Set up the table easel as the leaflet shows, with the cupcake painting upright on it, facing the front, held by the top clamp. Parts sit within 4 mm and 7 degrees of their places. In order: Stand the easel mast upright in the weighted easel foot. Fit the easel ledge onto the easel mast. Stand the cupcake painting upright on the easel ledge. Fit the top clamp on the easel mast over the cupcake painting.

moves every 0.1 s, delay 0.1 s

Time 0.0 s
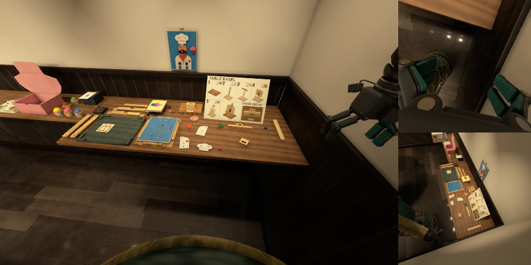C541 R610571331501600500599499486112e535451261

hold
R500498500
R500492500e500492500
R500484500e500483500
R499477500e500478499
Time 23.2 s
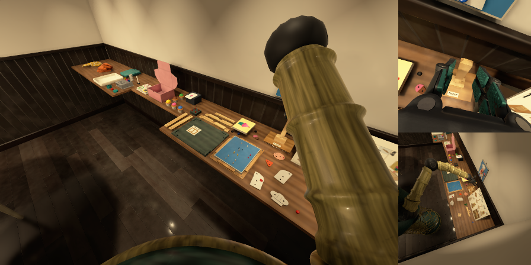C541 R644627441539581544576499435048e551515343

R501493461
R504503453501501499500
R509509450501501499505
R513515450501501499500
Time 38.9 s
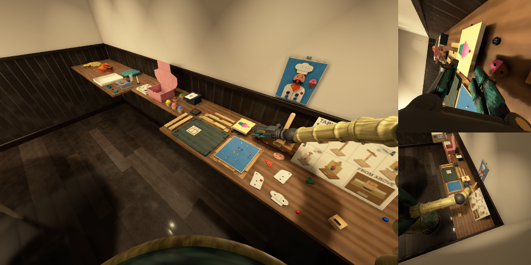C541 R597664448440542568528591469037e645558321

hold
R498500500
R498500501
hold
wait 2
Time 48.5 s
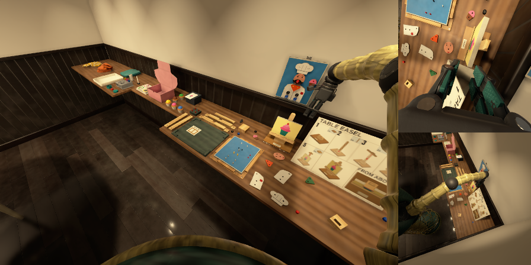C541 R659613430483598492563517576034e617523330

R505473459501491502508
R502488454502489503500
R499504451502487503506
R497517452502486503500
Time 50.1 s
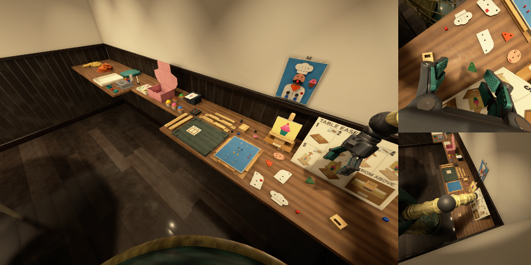C541 R657637353473596491501510600078e648497277

R498528453502490502500e517509477
R498529453502489503500e517510478
R498528455502488503500e517512477
R499528457502487503500
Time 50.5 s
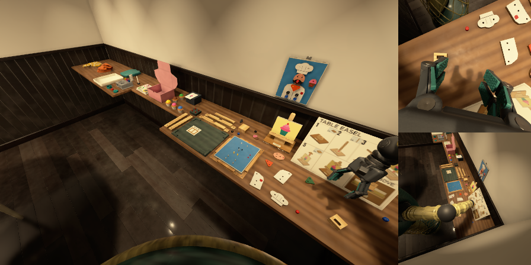C541 R656650333470595490485506599078e656501266

R500524461502488502500
R500520468502490502500
R500514478501492502500
R499509486501494501500
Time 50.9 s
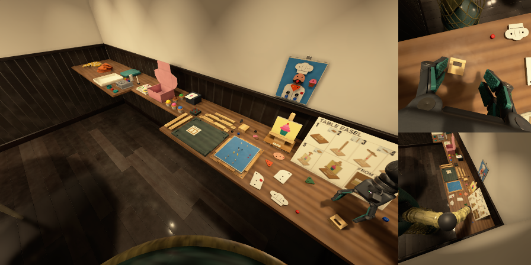C541 R656660316468594488468501595078e663506256

R500504492
hold
hold
hold
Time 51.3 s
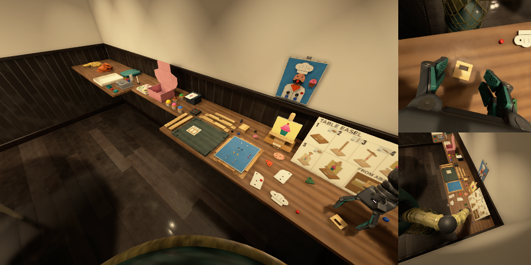C541 R657663312468594488463500593078e665508254

hold
hold
R499505499
R498511499
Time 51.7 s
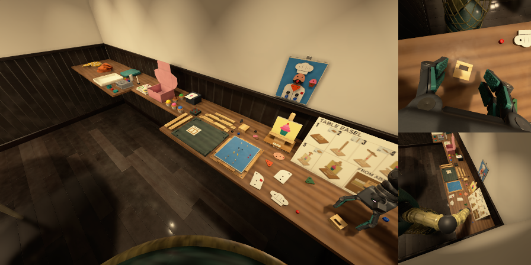C541 R657663312468594487463500593078e665508254

R498518499
R499522500
R499521500
R498518499
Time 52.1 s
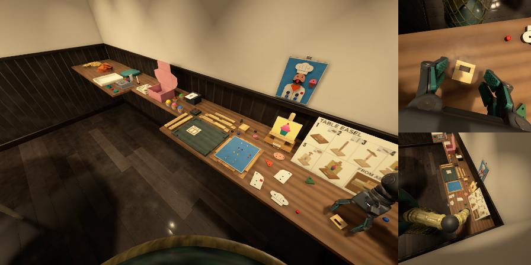C541 R656672312468594487463500593078e667513257

R499512500
R499507500
hold
hold
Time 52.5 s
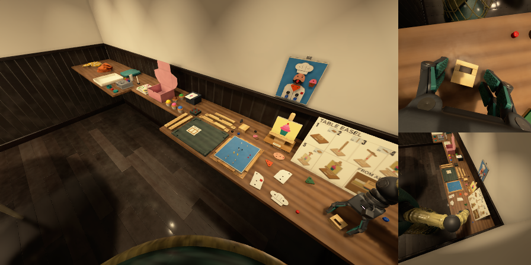C541 R656676312468594487463500593078e669518259

R500499500500500500460
R500499500500500500460
R499500500500500500460
R499500500500500500460
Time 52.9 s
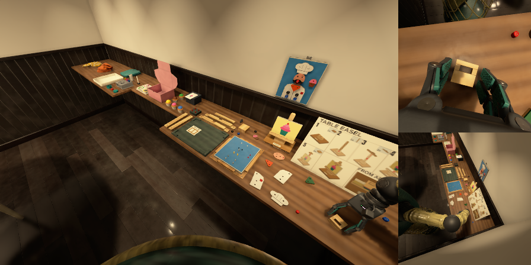C541 R656676312468594487463500593053e669518259

R499500500500500500490
R499499500500500500490
R499498500500500500490
R499491500
R499483500
R499479499
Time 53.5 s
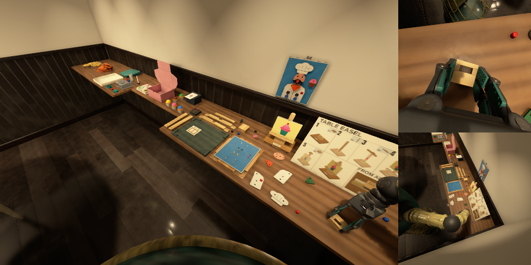C541 R656675312468594487463500593047e669517258

R499480499
R499488500
hold
R500500500
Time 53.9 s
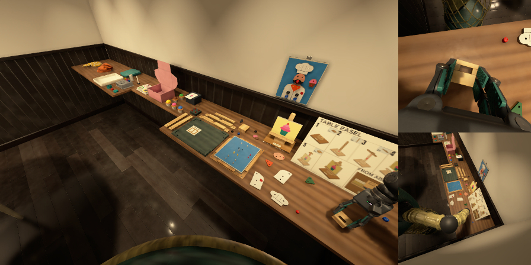C541 R656668312468594488463500593047e667511256

hold
hold
hold
R498495506500504499500
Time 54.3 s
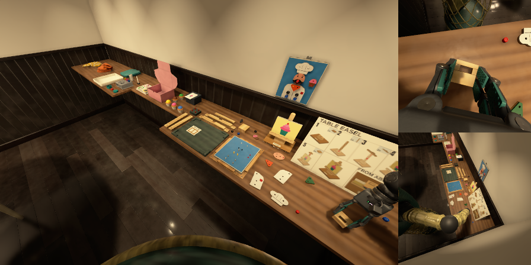C541 R656668312468594487463500593047e667511255

R498490514499508499500
R497482524499512499500
R496477531499516499500
R495475535499518499500
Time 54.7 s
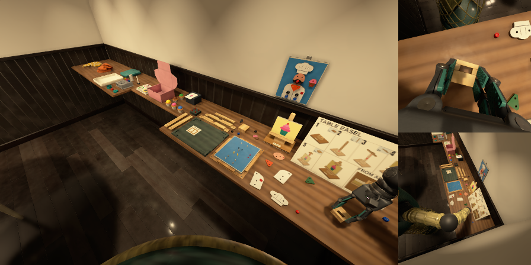C541 R655664317468594490473501596047e664509258

R496475536499519500500
R496475536499520500500
R496475535499519499500
R496475536499519499500
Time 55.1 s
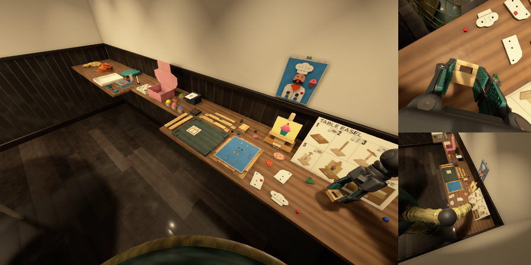C541 R654653333467594497502503600047e659503263

R496476536499519499500
R496477537499519499500
R497477537499519499500e478485522
R497477536498520500500
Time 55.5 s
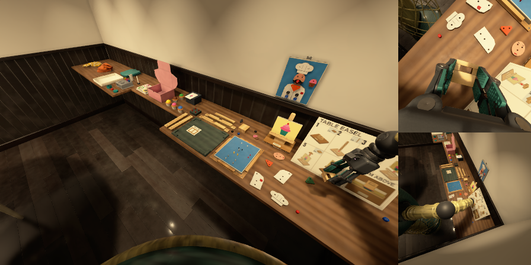C541 R653643349469595505530505595047e651496270

R496477536499520499500
R496478536499519499500
R497479535499519499500
R498481535499519499500
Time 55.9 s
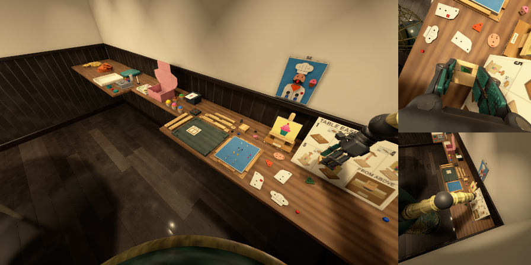C541 R651633364473596511557507582047e641490280

R498481535499519499500
R498481535499519499500
R497482533499519499500
R498482533499519499500
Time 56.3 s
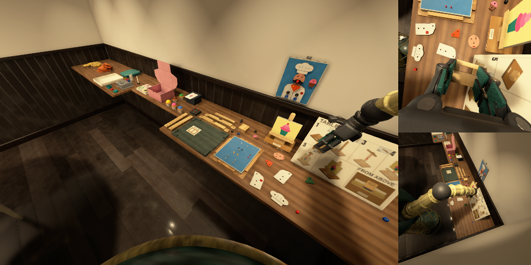C541 R651625380478596516578507562047e630487289

R499483533499519499500e468496526
R499485532498519499500e467498527
R499485532498519499500e468499526
R500486531499519498500
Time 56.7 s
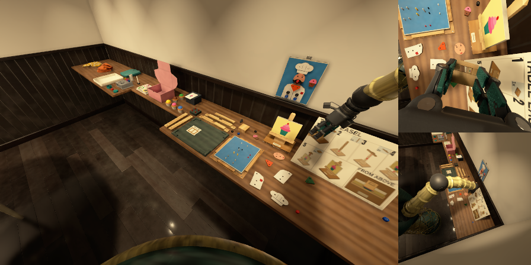C541 R650618394484597520592507537047e617485300

R501486531499519498500
R501488530499519499500
R501489530499519499500
R502491531499520499500
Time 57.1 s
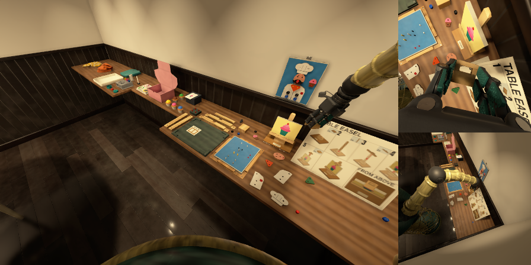C541 R650612408492597521599506510047e604487311

R503492531499520499500
R503494531499519498500
R503496531498519498500
R504498531498519499500
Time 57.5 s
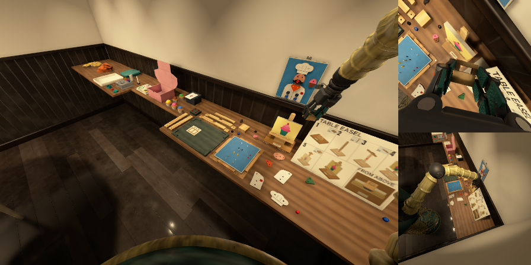C541 R652609421500598520598505480047e593493322

R506500531499519499500
R506501531499519499500
R506502529499518499500e488534525
R506503526499516498500
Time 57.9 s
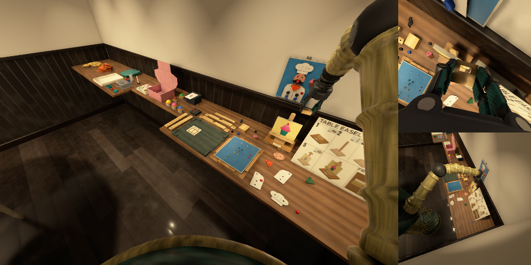C541 R654609435506598517588503453047e586506334

R505504522500513498500
R503503515500509499500
R502502508500506500500
R501500504
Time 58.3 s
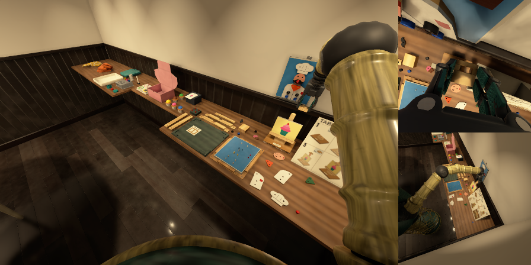C541 R656610444511598514577500436047e584518341

hold
hold
hold
hold
hold
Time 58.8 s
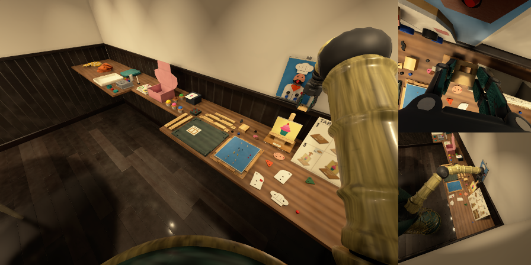C541 R656610446511598514576500435047e584520342

R500499499
R501499499
hold
hold
hold
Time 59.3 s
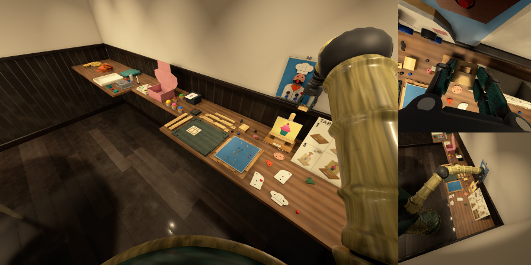C541 R656610445511598514576500435047e585520342

R494502501
R489505501500501499500
R483510502
R479513503499500499500
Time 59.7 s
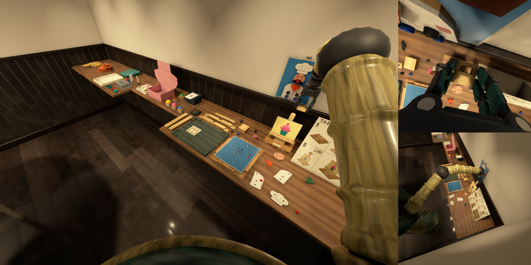C541 R654612446512598514575500434047e583520342

R482513502
R488513500
R494513498
R496513498
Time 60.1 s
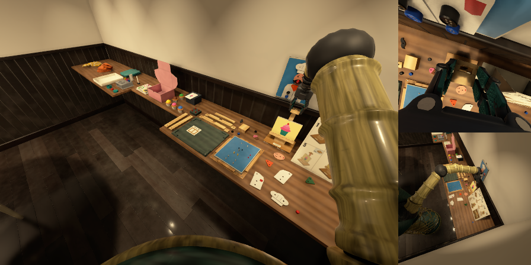C541 R648617446513598513575499434047e578521344

R497516498
R497519497
R497520496
R497518497
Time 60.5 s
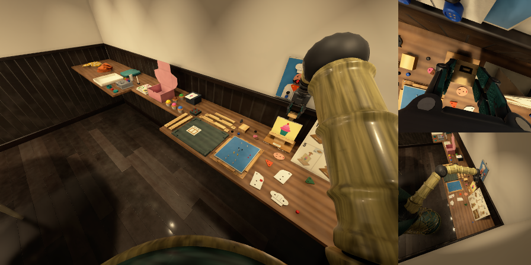C541 R646625445512598513575499434047e578523345

R497515497
R497512497
R498507498
R499504498
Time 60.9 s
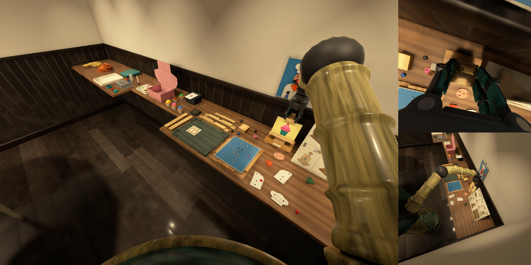C541 R645632444512598513575499434047e577525346

R499502499
hold
hold
R500502500500500500521
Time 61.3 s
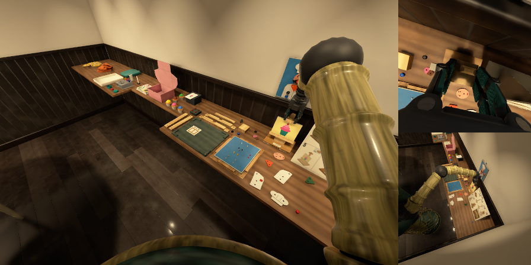C541 R645632444513598513575499434047e577525346

hold
hold
hold
R500496500
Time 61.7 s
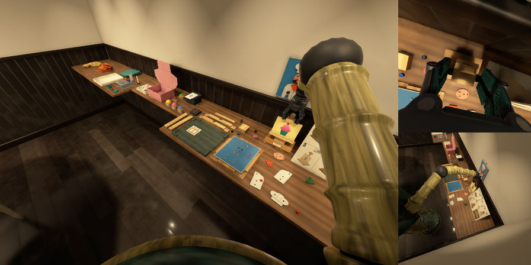C541 R645633444513598513575499434068e577525346

R500490501
R502482502
R503473503e498492497
R501466501e495487495
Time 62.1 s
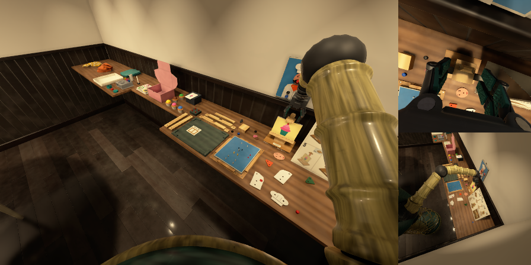C541 R646628444513598513575499434068e577524345

R496464496
R493469493
R493476494
R496486496
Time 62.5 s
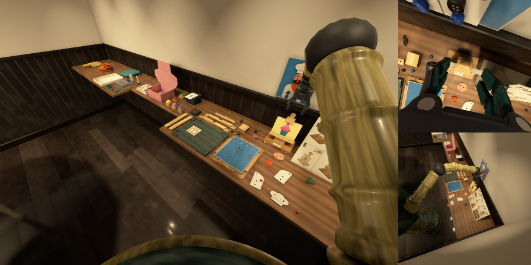C541 R644614443513598513575499434068e575516342

hold
hold
R499500500
hold
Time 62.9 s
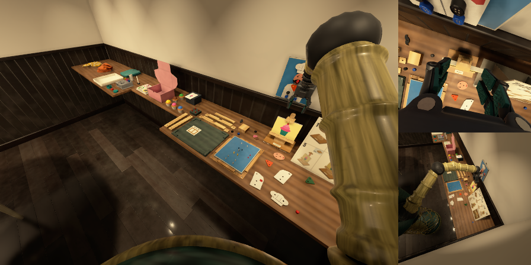C541 R644612442513598513575499434068e573514341

hold
hold
hold
hold
hold
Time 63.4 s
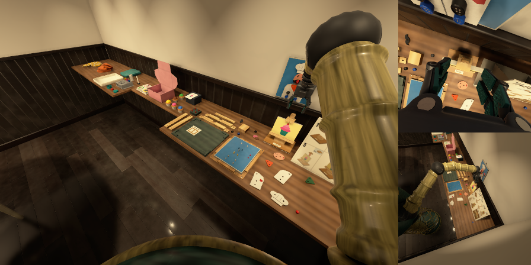C541 R644612442513598513575499434068e573514341

hold
hold
hold
hold
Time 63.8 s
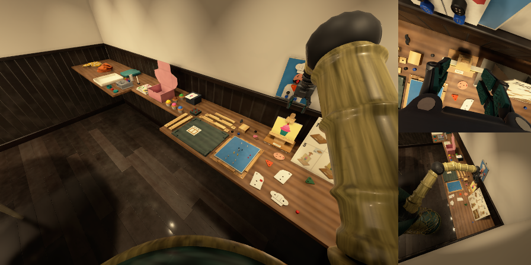C541 R644612442513598513575499434068e573514341

hold
hold
hold
hold
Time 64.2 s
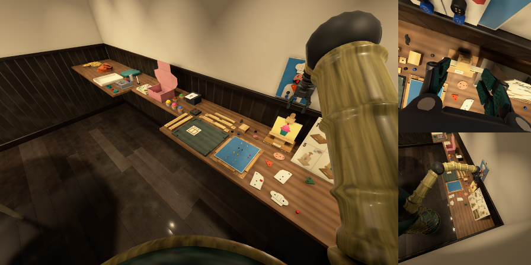C541 R644612442513598513575499434068e573514341

done
